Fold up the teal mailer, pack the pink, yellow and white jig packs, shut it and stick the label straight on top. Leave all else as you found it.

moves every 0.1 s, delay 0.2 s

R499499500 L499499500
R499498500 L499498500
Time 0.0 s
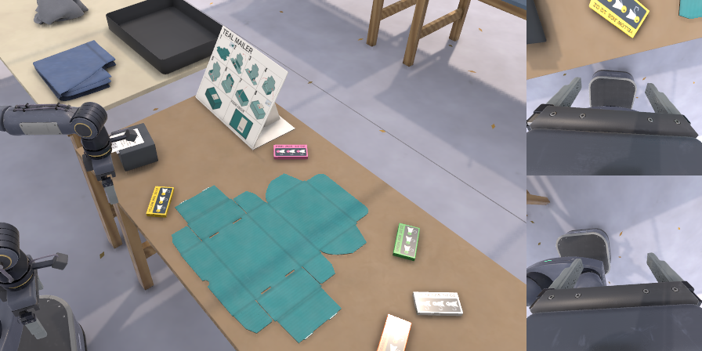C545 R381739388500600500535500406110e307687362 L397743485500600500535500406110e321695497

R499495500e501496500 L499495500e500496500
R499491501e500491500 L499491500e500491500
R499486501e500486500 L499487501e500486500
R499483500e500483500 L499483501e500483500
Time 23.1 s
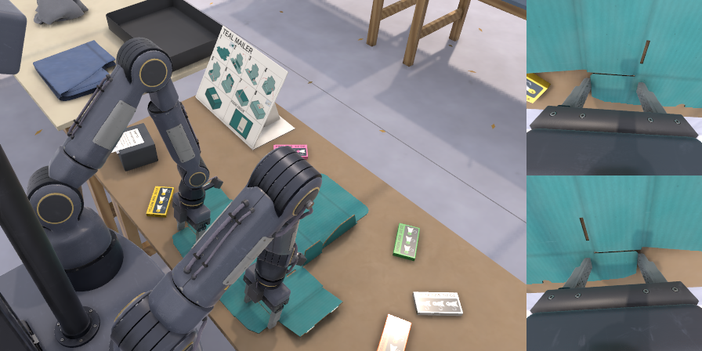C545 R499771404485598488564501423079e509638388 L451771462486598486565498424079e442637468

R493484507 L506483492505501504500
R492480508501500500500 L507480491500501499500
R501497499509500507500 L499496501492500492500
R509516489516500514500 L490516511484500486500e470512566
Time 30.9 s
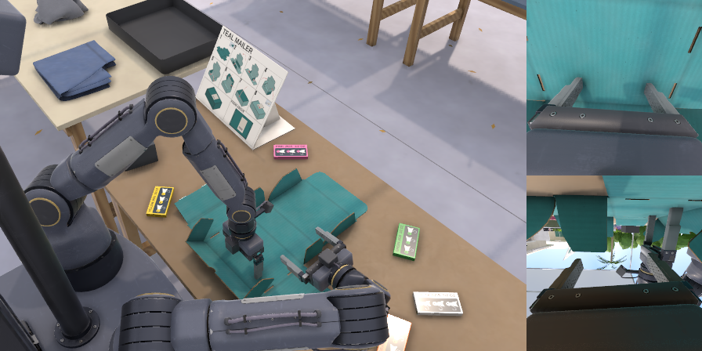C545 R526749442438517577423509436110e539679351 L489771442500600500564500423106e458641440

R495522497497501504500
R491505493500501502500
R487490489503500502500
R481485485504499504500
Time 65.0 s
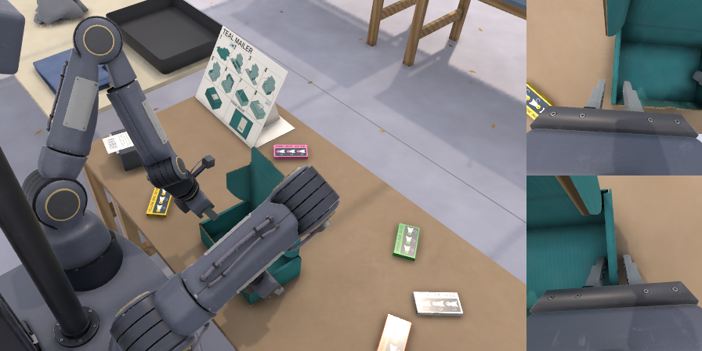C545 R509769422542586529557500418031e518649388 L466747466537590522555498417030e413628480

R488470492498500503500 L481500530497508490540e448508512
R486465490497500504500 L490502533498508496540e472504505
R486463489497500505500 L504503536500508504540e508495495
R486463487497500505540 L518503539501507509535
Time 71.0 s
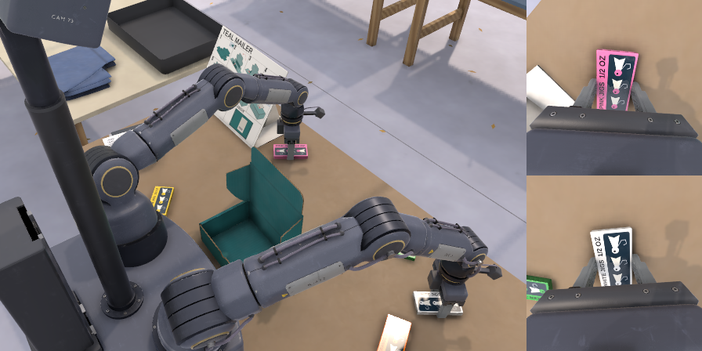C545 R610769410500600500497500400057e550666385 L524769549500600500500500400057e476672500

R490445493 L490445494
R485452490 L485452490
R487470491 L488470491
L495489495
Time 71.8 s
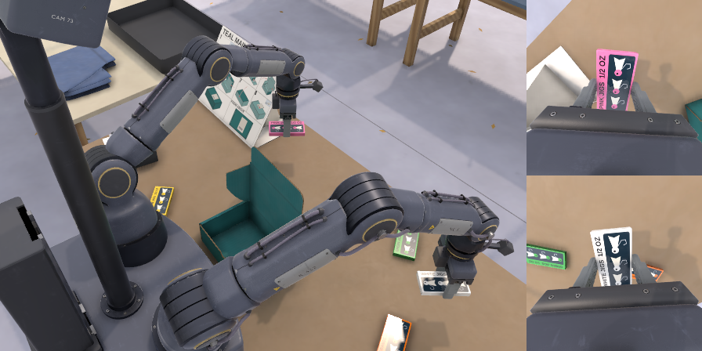C545 R606744407500600500497500400057e542646381 L520744546500600500500500400057e469651496

R499498499 L498498500
R499498498
hold
hold
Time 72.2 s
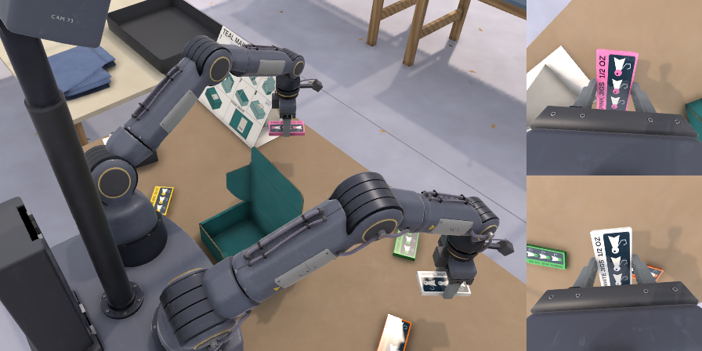C545 R606743407500600500497500400057e542646380 L520743546500600500500500400057e469651496

L499499499
hold
B496499500
B485495500
B470490499
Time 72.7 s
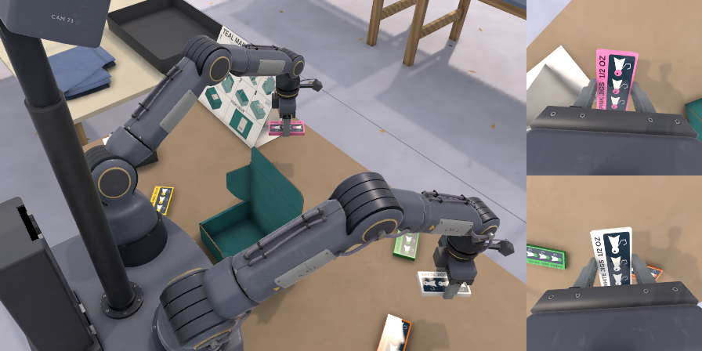C545 R605743406500600500497500400057e542646380 L520743546500600500500500400057e469651496

B456486499
B449484499
B448484499
B454486499
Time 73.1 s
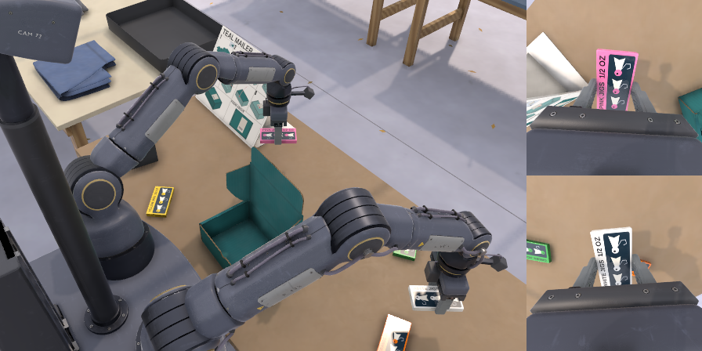C545 R597743395500600500497500400057e535645371 L511743534500600500500500400057e462650486

B467490499
B482494499
hold
hold
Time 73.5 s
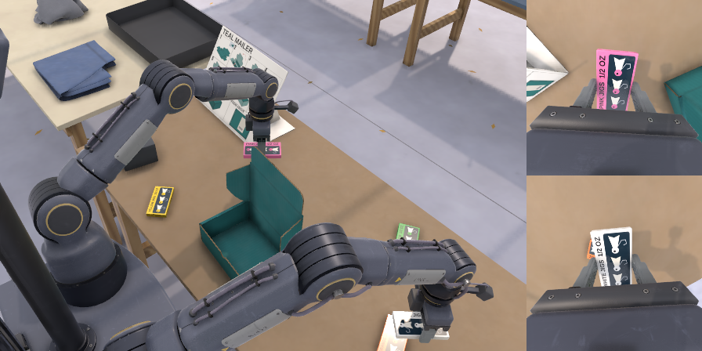C545 R586743380500600500496500400057e523646355 L501743520500600500499500400057e451651471

hold
hold
hold
hold
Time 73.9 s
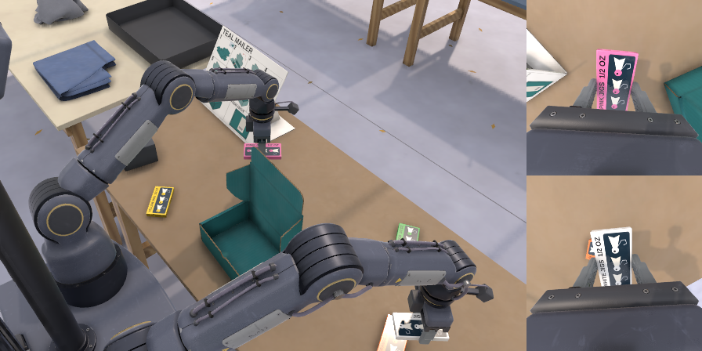C545 R586743380500600500496500400057e522646354 L501744520500600500499500400057e450651470

hold
L477500488500496500500
L454500476500493500500
L441499469500491500500
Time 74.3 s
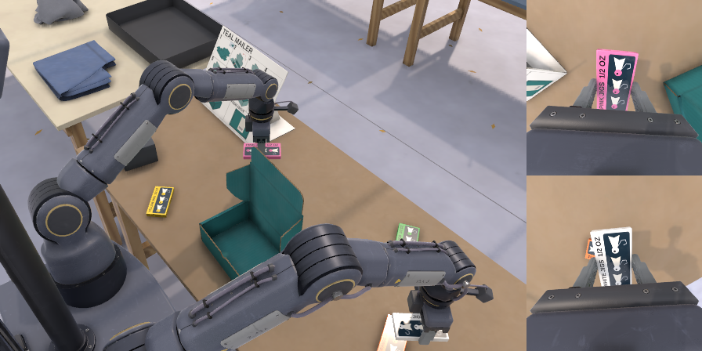C545 R586743380500600500496500400057e522646354 L501743520500600500499500400057e450651470

L443500469500491500500
L448501466500491500500
L451500462500490500500
L457499455499490501500
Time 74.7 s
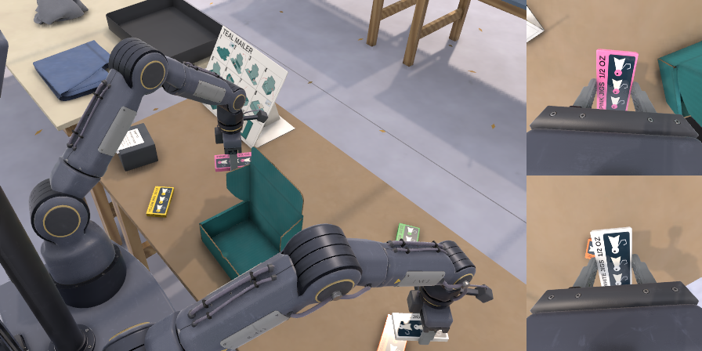C545 R586743380500600500496500400057e522646354 L478744507501600501512501401057e439634465

L461499450499491501500e484477476
L464500446500491501500
L469499447500491500500
L480499444499491500500
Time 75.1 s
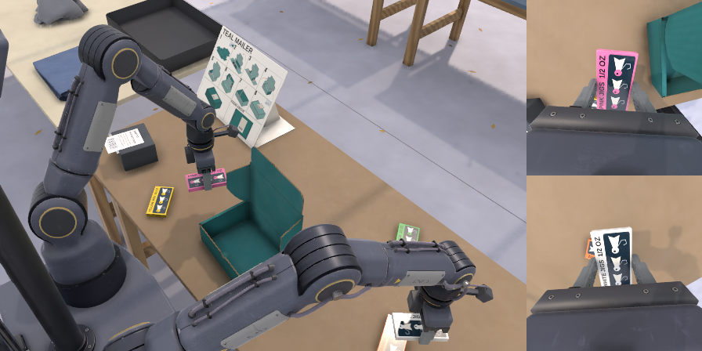C545 R586743380500600500496500400057e522646354 L460744488500600500526500403057e429623456

L494499442499490500500
L513500443500490501500
L527500446500490500500
L537499450499491500500
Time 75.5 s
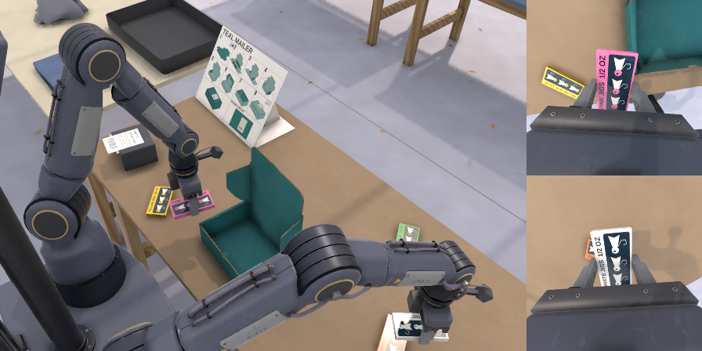C545 R586743380500600500496500400057e522646354 L454744465500600500539500408057e425616445

L541499455499491500500
L547499460499491500500
L547500468500491499500e526512469
L532500480e518509479
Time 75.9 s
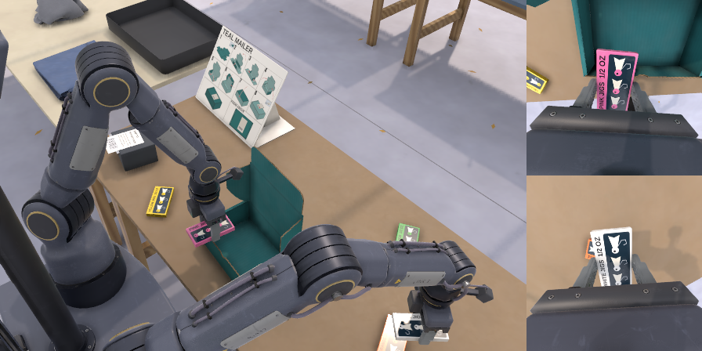C545 R586743380500600500496500400057e522646354 L470744445499600500551501414057e435616429

L512499492
R498498500
hold
hold
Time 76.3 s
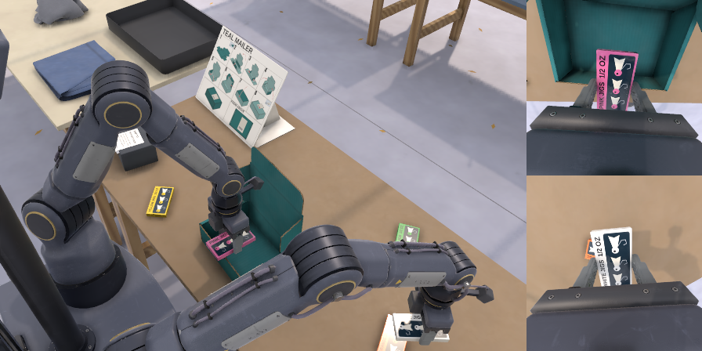C545 R586743380500600500496500400057e522646354 L481744438500600501557500418057e442620420

hold
L499500501
L499500502
hold
hold
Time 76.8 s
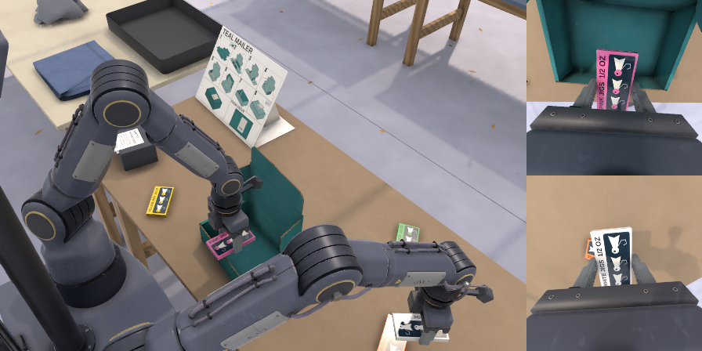C545 R586743380500600500496500400057e522646354 L481744438500600500556500417057e442620421

hold
L516502512
L532507523
L533521524
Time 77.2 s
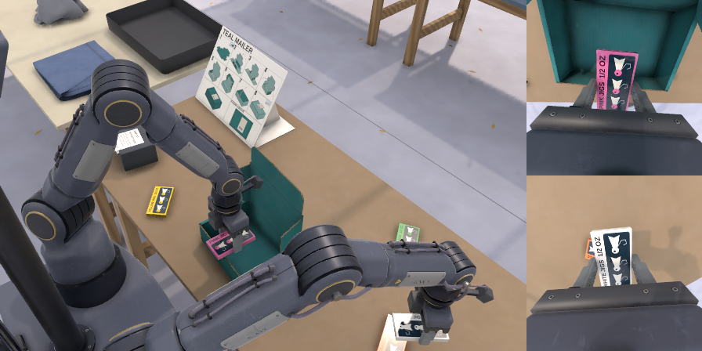C545 R586743380500600500496500400057e522646354 L482744439500600500556500417057e442620421

L521535516
L509546508
L502548502
L499537500
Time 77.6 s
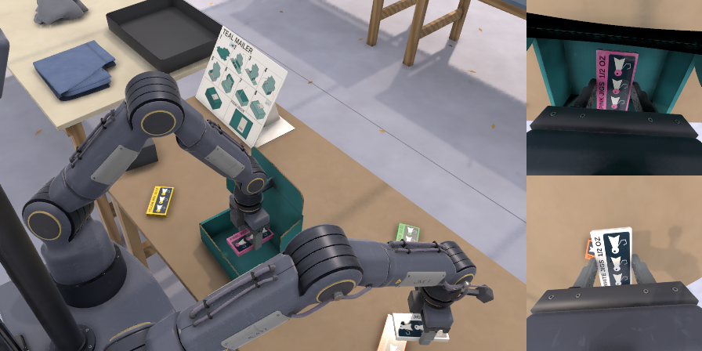C545 R586743380500600500496500400057e522646354 L494755447500600500557500418057e453629426

L499523500
L499512500
L498507500500500500518
L499504500
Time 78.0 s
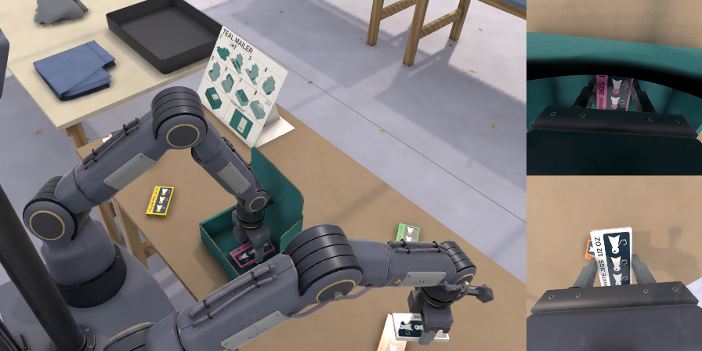C545 R586743380500600500496500400057e522646354 L494769447500600500557500418057e462640430

L499502500
hold
hold
hold
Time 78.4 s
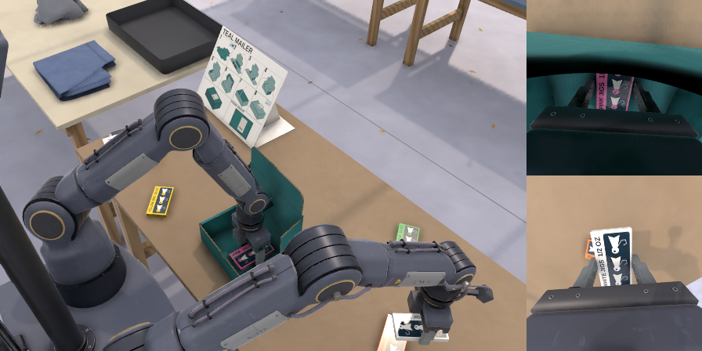C545 R586743380500600500496500400057e522646354 L494771447500600500557500417074e463641431

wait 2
L497482499
L496465498
L495457497
L492457496499498500509
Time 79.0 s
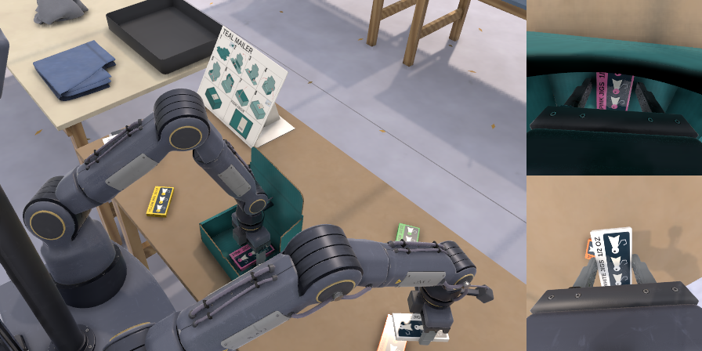C545 R586743380500600500496500400057e522646354 L494768447500600500557500418075e462640430

L478458492499492500500
L463462488500486500510e462467481
L448474494500483500500e463472487
L441489506500482500500
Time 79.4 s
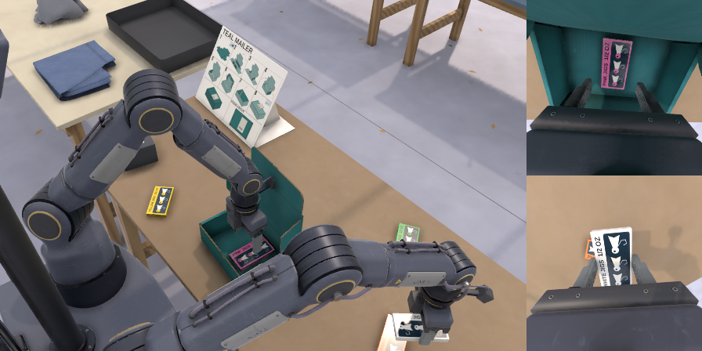C545 R586743380500600500496500400057e522646354 L490751445500600500560499420075e450626426

L441499523500482501500
L447503535500482501500
L452504544500483501500
L456504547500483500500
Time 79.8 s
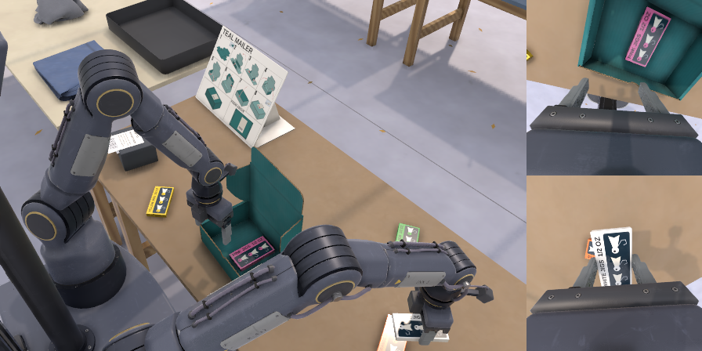C545 R586743380500600500496500400057e522646354 L467744447501600500578499438085e436617425

L457504550500483500500
L456504550500483500500
L457504550501483501500
L459504548501483501500
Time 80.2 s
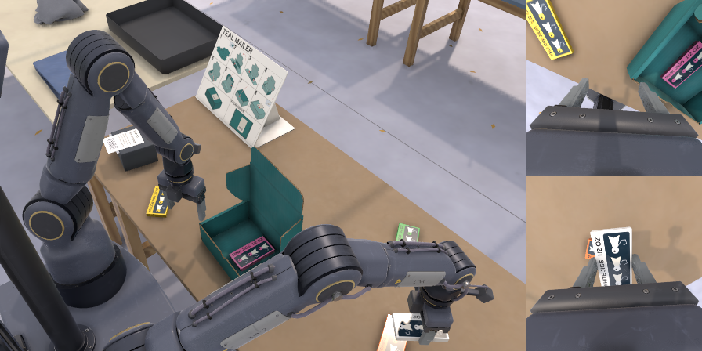C545 R586743380500600500496500400057e522646354 L449746466501600499591499459085e429616440

L459504549500483500500
L460503546500484500500
L473502530501490500500
L490500510
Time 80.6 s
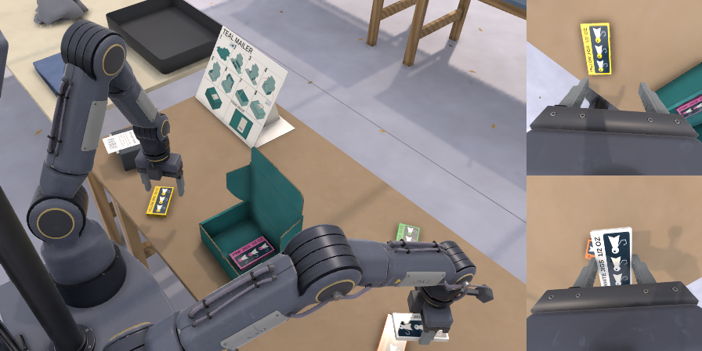C545 R586743380500600500496500400057e522646354 L432748487500600499598499482085e423619454

hold
L500499499
L500503500500500500496
L501519501
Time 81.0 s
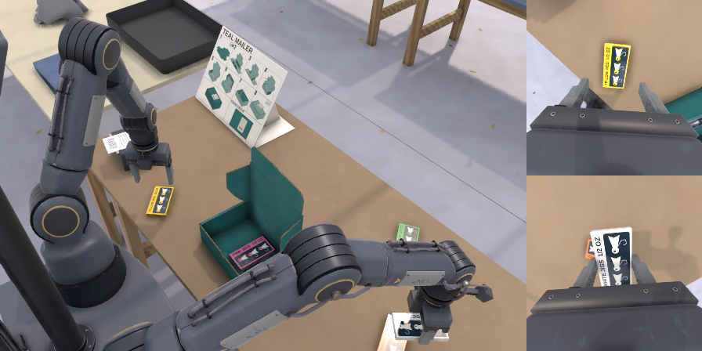C545 R586743380500600500496500400057e522646354 L425748495501600500600499491085e420620459

L501537501500500501491
L500546501
L500545500
L499533499
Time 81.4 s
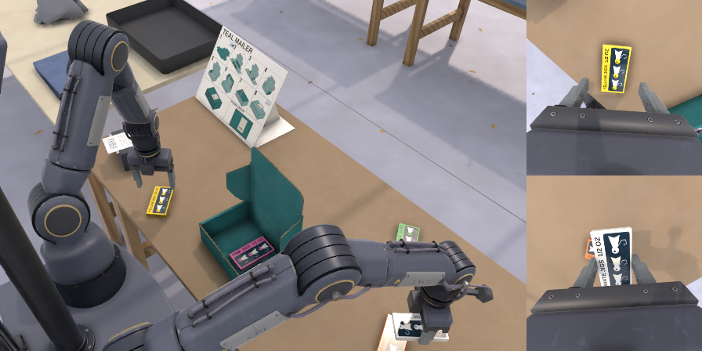C545 R586743380500600500496500400057e522646354 L426756495500600500600500491085e423625465

L499518499500501499476
L500508500
L499503500500500500500
L500502500
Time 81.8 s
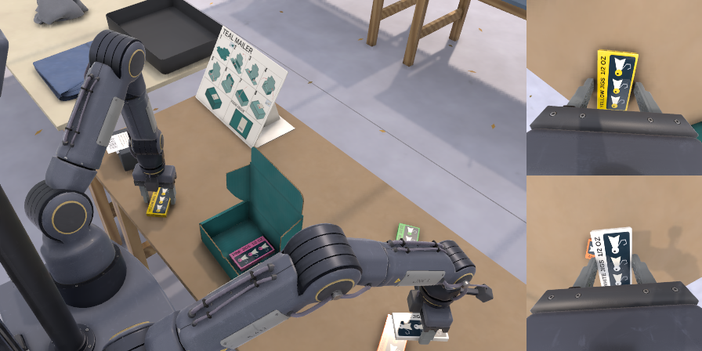C545 R586743380500600500496500400057e522646354 L426771495500600500600500491062e426636476

hold
hold
L500490500
L500476500501501500500
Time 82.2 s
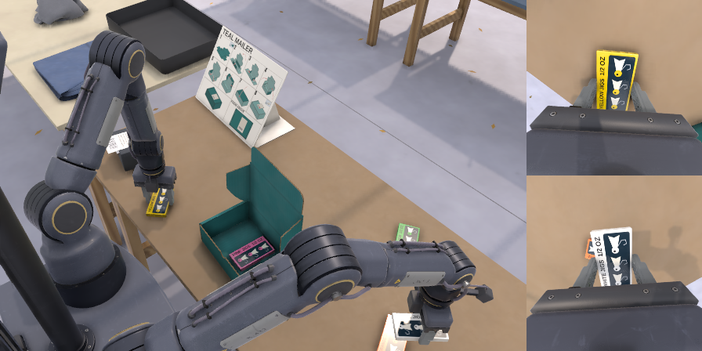C545 R586743380500600500496500400057e522646354 L426771495500600500600500490057e426636476

L499458499501506500500e497469467
L500445497500511500500
L506444491499515500500
L513449483499517500500
